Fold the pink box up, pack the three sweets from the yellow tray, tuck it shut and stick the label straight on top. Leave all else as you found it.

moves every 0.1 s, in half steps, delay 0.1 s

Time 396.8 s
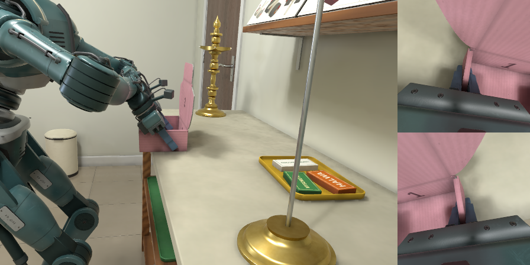C514 R486568470561578511518500402009e452514389 L478567518564576511517500402010e422523584

hold
hold
hold
R518502505 L504508500
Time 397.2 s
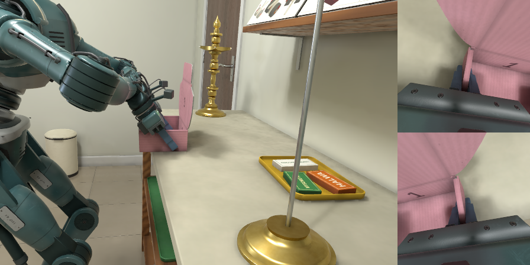C514 R486568470561578511518500402009e452514389 L478567518563577511517500402010e422523584

R536498508 L512496501
R556496508 L534492502501498497500
R564498506501502497500 L552494503
R566500506 L561496504499500498500
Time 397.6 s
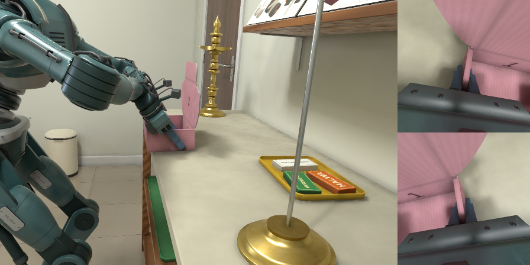C514 R495567471562577514522500402009e453514390 L484566519563577513520500402010e423522583

R566502506e513492520 L563498505
R564502506500502500500e513492520 L562500505
R562502507e513494520 L563498505
R562504507e512498523 L563498505502500499500
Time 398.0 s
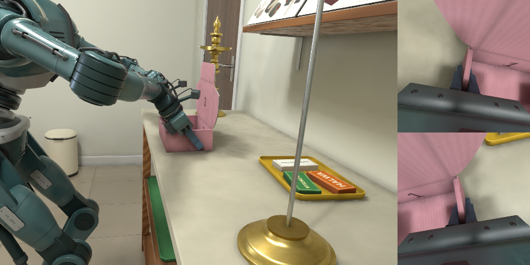C514 R509567473562577514522500402009e455512394 L498566520563577513520500402010e427520579

R561504508499500498500e512496523 L564498506502498499500
R561506508 L566502506499498498500
R554508509 L560504506499498498500
R533508505 L539502504
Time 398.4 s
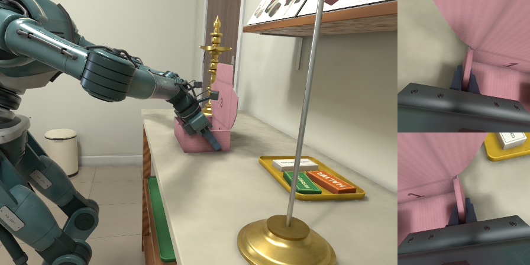C514 R522567474562577513521500402009e458511399 L511567522562577513521500402010e430519574

R512508503501498497500
hold
hold
R502502499500500500500
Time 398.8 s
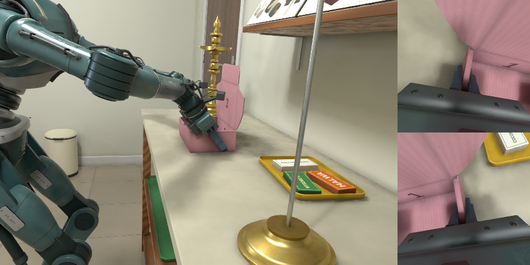C514 R523567474562578513521500402009e458511400 L513567522562577513521500402010e431519573

hold
hold
hold
R498502501500500500540 L500502500502498499540
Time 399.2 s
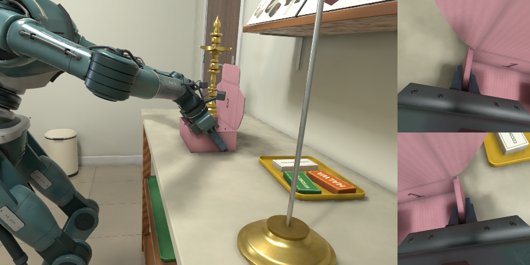C514 R523567474562577513521500402009e458511400 L513567522563577513521500402010e431519573

R498502501500500500540
R498502501500500500540
R500502500500500500532
R500502500
